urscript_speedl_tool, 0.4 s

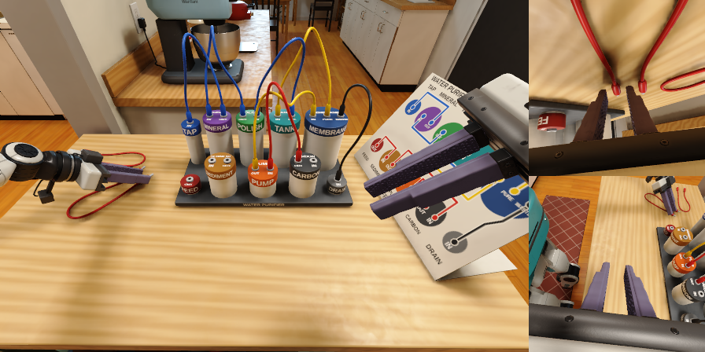R 143 225 203, -72 70 5, 7 0 100, 25. L -354 483 517, 50 67 56, -75 0 66, 32. Base. Head 0 43. Camera 508, 0 68 73, 100 0 0

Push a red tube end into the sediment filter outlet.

speedl(in_tool([0.000, 0.000, 0.000, 0.00, 0.00, 0.00]), a=5) # right
rq_move(206) # right
speedl(in_tool([0.011, -0.001, 0.010, 0.00, 0.00, 0.00]), a=5) # left
rq_move(255) # left
set_base([0.000, 0.000, 0.000])
set_head([0.00, 0.00])
